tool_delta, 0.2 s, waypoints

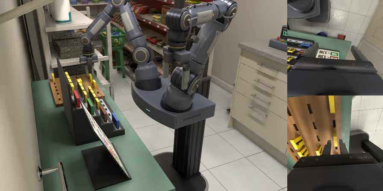R -350 644 1611, 0 100 0, 92 0 39, 26. L 117 393 912, 0 100 0, 49 0 -87, 110. Base. Camera 724, 0 45 89, 100 0 0

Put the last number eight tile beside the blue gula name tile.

R500500516500500500500 L500500500500500500500 B500500500
